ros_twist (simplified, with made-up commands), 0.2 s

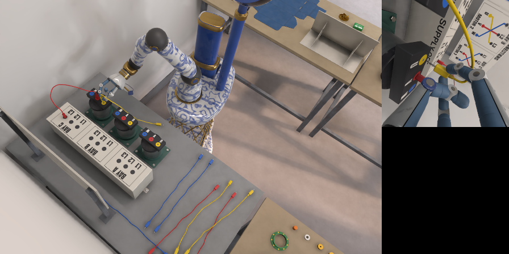R 363 -360 201, 91 -28 -29, 27 -12 96, 19, tips 0 28 100, 13 2 145, -11 1 142. Base. Camera 1003 319 1488, -47 -13 -87, -42 91 8

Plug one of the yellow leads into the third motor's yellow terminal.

twist: {linear: {x: -0.008, y: -0.002, z: -0.031}, angular: {x: 0.02, y: -0.11, z: -0.01}}
gripper: {position: 0.005}
thumb: {thumb_x: 0.000, thumb_y: 0.000, thumb_z: 0.000}
index: {index_x: 0.000, index_y: 0.000, index_z: 0.000}
middle: {middle_x: 0.000, middle_y: 0.000, middle_z: 0.000}
cmd_vel: {linear: {x: 0.000, y: 0.000}, angular: {z: 0.00}}
